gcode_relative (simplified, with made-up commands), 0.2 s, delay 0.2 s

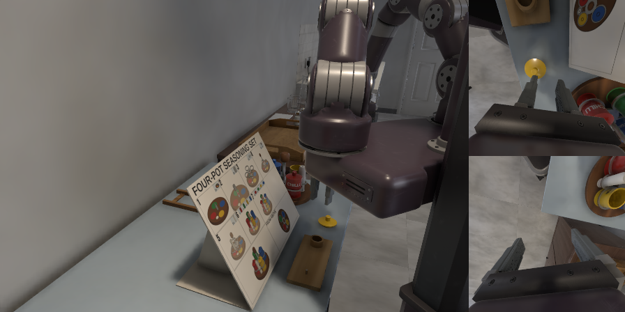R 449 -263 201, 0 0 -100, 43 90 0, 94. L 295 -3 81, 0 1 -100, 91 42 0, 38. Base. Camera -434 629 582, 84 -39 -37, -42 -91 1

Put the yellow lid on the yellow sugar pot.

T1 G91 G1 X0.0 Y0.0 Z0.0 A0.0 B0.0 C0.0 S94.0
T2 G91 G1 X-5.7 Y-1.8 Z-5.9 A0.0 B0.1 C-1.5 S37.5
